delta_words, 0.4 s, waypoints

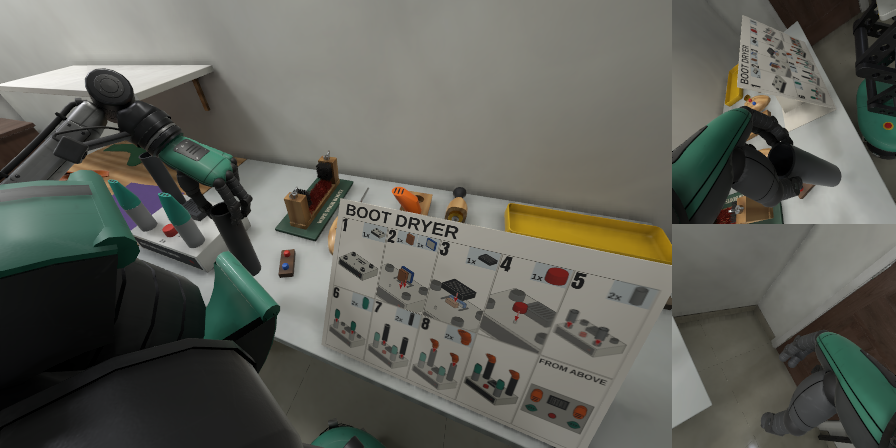R 550 300 -105, -1 100 0, 99 1 16, 68, tips 15 5 124, 23 88 126, 6 88 125, -10 40 66, -21 39 60. L -226 286 349, 0 100 0, -97 0 23, 36, tips 15 -19 124, 24 -70 125, 6 -70 125, -9 -40 59, -21 -40 54. Base. Head 46 38. Camera 535, -6 68 73, 100 9 0

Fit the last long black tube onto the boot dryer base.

R right 0 open 1t500500500i500500500r500500500l500500500 L left 48 up 38 away 72 ccw 7 close 15t502469491i498514496m500515494r499498497l500499498 B500499500 E499500
